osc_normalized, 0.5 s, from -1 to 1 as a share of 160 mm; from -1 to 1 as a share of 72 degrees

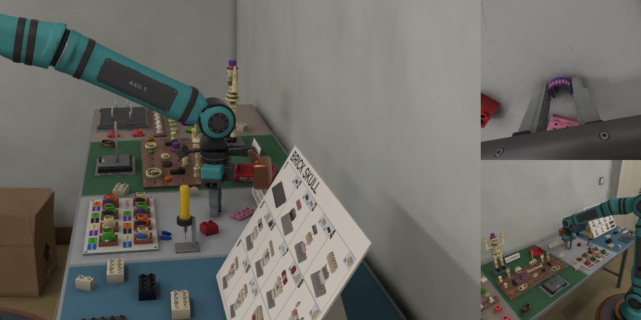R 643 86 13, 0 -1 -100, 21 98 -1, 28. Base. Camera 591 -1406 641, 7 94 -32, 100 -7 0

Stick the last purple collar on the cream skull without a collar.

[-0.221, 0.019, 0.409, -0.001, 0.003, 0.036, 0.54, 0.000, 0.000, 0.000]
